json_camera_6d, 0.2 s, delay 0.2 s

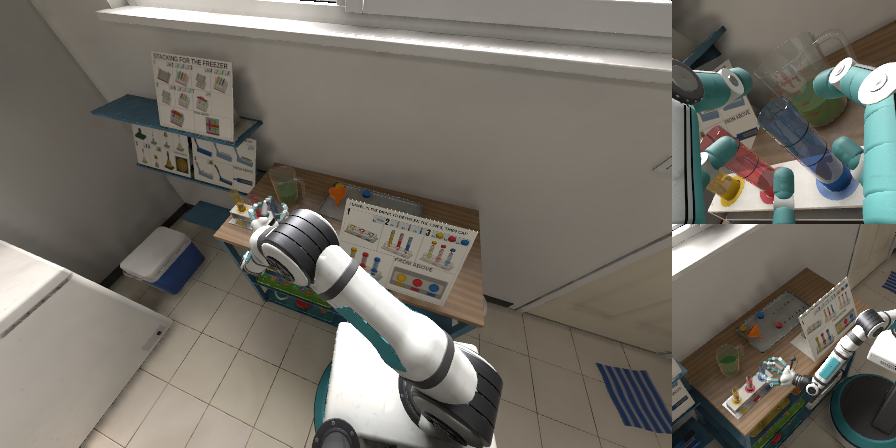R -250 -61 879, 3 -74 67, -2 67 74, 80, tips 0 -48 147, 44 -14 147, 28 39 147, -28 39 147, -44 -14 146. Base. Camera 818, 0 -61 -79
{"arm": {"position": [-0.250, -0.061, 0.879], "rotation": [0.999, 0.031, -0.005, -0.017, 0.674, 0.739], "gripper": 0.080, "thumb": [0.000, -0.048, 0.147], "index": [0.044, -0.014, 0.147], "middle": [0.028, 0.039, 0.147], "ring": [-0.028, 0.039, 0.147], "little": [-0.044, -0.014, 0.146]}, "base": [0.000, 0.000, 0.000]}

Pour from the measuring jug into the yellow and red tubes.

{"arm": {"position": [-0.229, -0.090, 0.810], "rotation": [0.981, 0.172, -0.085, -0.074, 0.746, 0.662], "gripper": 0.114, "thumb": [0.000, -0.067, 0.147], "index": [0.063, -0.021, 0.147], "middle": [0.039, 0.054, 0.147], "ring": [-0.039, 0.054, 0.147], "little": [-0.063, -0.021, 0.147]}, "base": [0.000, 0.000, 0.000]}
